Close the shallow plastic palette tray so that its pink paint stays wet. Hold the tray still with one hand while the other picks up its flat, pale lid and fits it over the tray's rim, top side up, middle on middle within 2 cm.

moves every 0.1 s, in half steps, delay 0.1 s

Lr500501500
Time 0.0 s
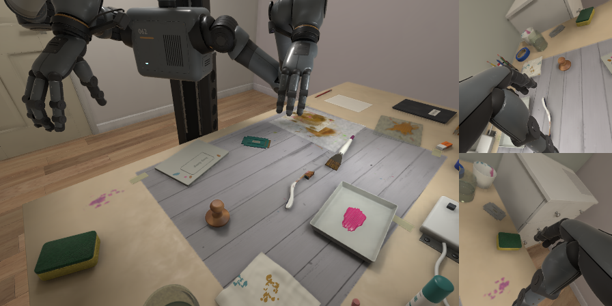C534 R425547358500600500471501404096t517487622i529606624m506607625r482607621e364508440 L537555391501600500529500596096t517513622i529394623m506393625r482393621e555569475

L500504498500496500500t500495502i499506501m500506500r501506500
L501512492500490500500t500489502i499511501m500512500r501512500
L503522486500480500500i499511501m500512500r501512500
L506530479500472500500t500489500i499512500m500512500r501512500
L506536477500468500500t500490500i499512500m500512500r501512500
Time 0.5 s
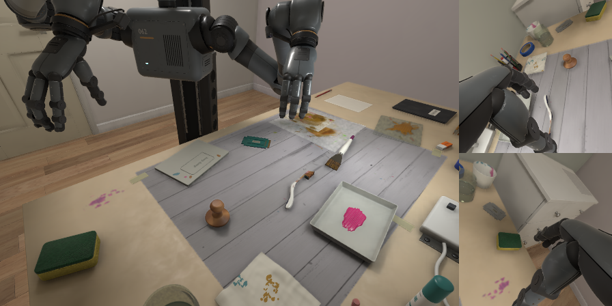C534 R425547358500600500471501404096t517487622i529606624m506607625r482607621e364508440 L537558389500600500519499598080t517502624i528406625m506405625r483406621e555569476

L506538477500466500500t500490500i499511500m500512500r501512500
L506538477500468500500t500489500i499511500m500512500r501512500
L506538475500468500500t500490500i499512500m500512500r501512500
L506536475498466498500t500491500i500505500m500505500r500505500
L506536477500466498500t500491500i500505500m500505500r500505500
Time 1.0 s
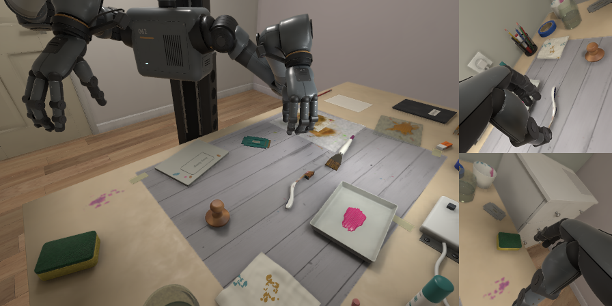C534 R425547358500600500471501404096t517487622i529606624m506607625r482607621e364508440 L539568382500600501488499599045t517486624i526425625m506424625r485425621e554571478

L506536477500468500500t500497499i500504499
L506536475500468500500t501486497i499512498m500507499
L506536475500468500500t500498500i500501500m500502500
L506536477498468500500t500491498i500504499m500503499
L506536477498468500500t499504501i500495501m500498500
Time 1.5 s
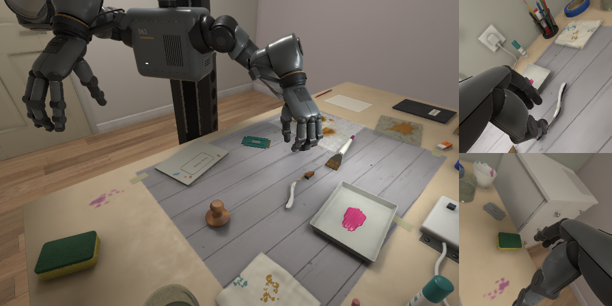C534 R425547358500600500471501404096t517487622i529606624m506607625r482607621e364508440 L540578376500600501459499591028t517475623i525432624m506430624r485428621e553572475

L506536477500468500500
L506538475500466498500
L506540475500466498500
L504546478500470500500
L504554482500472500500
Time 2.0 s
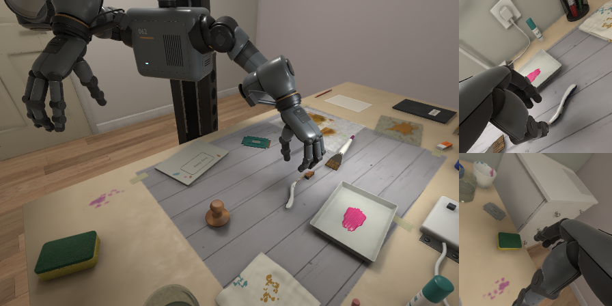C534 R425547358500600500471501404096t517487622i529606624m506607625r482607621e364508440 L542589370500600500433500574033t517478623i526429625m506428624r485428621e550574469

L505552485500478500500
L503540490500486500500
L501522494500492500500
L500510498
hold
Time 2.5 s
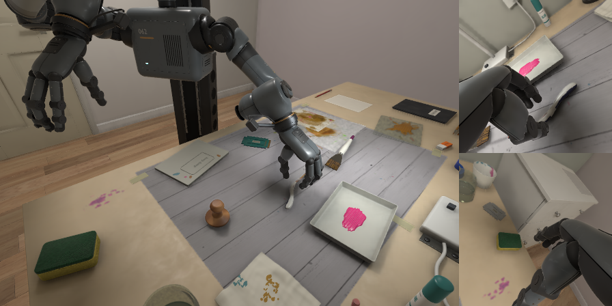C534 R425547358500600500471501404096t517487622i529606624m506607625r482607621e364508440 L543599366500600500423500564033t517478623i526428625m506428624r485428621e547577466

hold
hold
L500504500
L498512500500498500500
L498520500
L498522500500498500500t500497500i500503500m500502500r500503500e501500506
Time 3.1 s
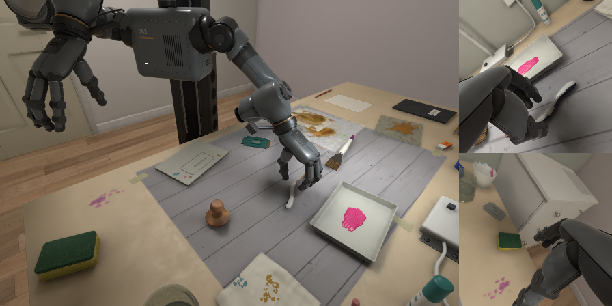C534 R425547358500600500471501404096t517487622i529606624m506607625r482607621e364508440 L543601366500600500422500563033t517478623i526428625m506428624r485428621e546577466

L498518500t500495500i499505500m500504500r500505500
L500512500t500495500i499506500r500505500
Lt500496500i499506500m500504500r500505500
Lt500496500i499506500m500504500r500505500
Li499506499m500504500r500505500
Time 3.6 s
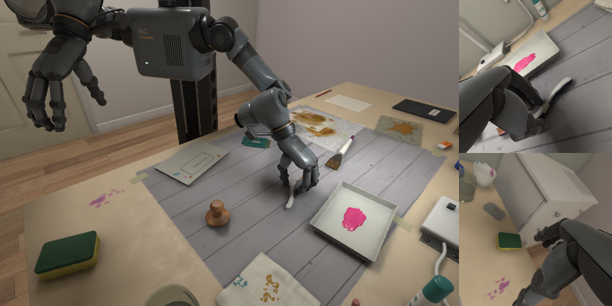C534 R425547358500600500471501404096t517487622i529606624m506607625r482607621e364508440 L542604366500600500422500563022t517472623i525436625m506433624r486435621e546578466

Lt500496500i499506499m500504500r500505500
Lt500496500i500505500m500504500r500505500
Lt500496500i500504500m500504500r500505500
Lt500501500i500499500m500504500r500506500
Lt500501500m500504501r500506500
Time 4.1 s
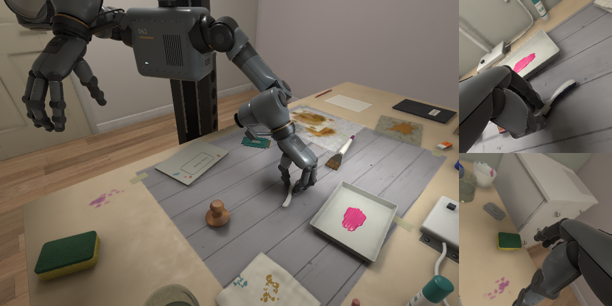C534 R425547358500600500471501404096t517487622i529606624m506607625r482607621e364508440 L542604366500600500422500563012t516469624i525442625m506440624r487443621e546578467

L500500500m500504500r500505500
L500494502m500505500
L500486504500502500500m500506500r500500499
L503480510498506500500m500505500
L506480520498510500500t501494498i500503499m500500499r500501500
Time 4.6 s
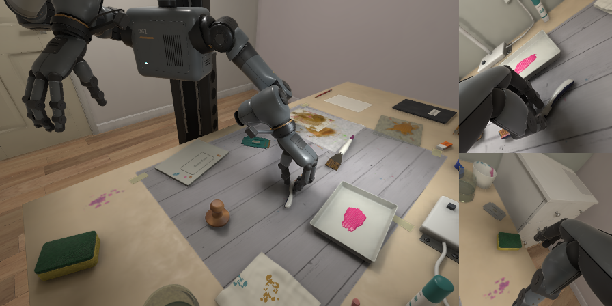C534 R425547358500600500471501404096t517487622i529606624m506607625r482607621e364508440 L542603367500600500423500563010t517470624i525440625m506447625r487448621e546577467

L511488533500516500500t500496500i500502500m500501500
L514496545500522500500t500495500i500504500m500501500
L517500555500528500500t500496500
L520500558500530500500t500495500i500504500
L518502561500530500500t500495500i500504500e512480585
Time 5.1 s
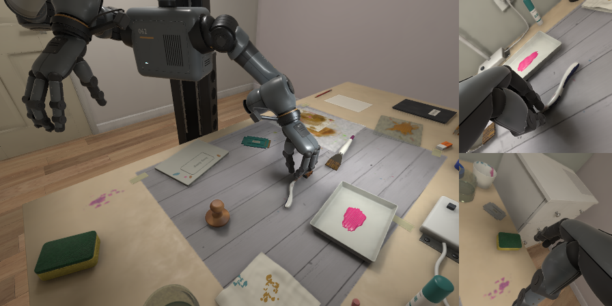C534 R425547358500600501471501404096t517487622i529606624m506607625r482607621e364508440 L547600380500600500439500579000t517463623i524445624m506449624r487449621e550575485

L518502561500530500500t500496500i500504500e508476586
L518500561500530500500t500499500i500501500e500474584
L520500562500530500500t500496499i500503499m500502500
L520502562500530500500t501492497i500505498m500503499
L518502561500530500500t501490497i500506498
